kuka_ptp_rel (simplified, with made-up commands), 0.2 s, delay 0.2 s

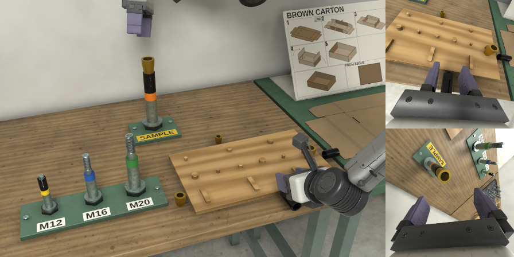R joints 31 10 -41 91 49 -94 31, 480 -1 301, -8 41 -91, -25 87 41, 94. L joints -53 -6 15 87 100 -56 41, 5 177 71, 60 -62 -50, -72 -70 0, 42. Torso joints 652. Base. Camera -68 915 672, 33 -77 -55, -92 -39 -1

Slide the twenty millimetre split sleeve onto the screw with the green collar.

L: PTP_REL {A1 0.03, A2 -0.02, A3 0.00, A4 -0.06, A5 0.01, A6 -0.01, A7 -0.06}
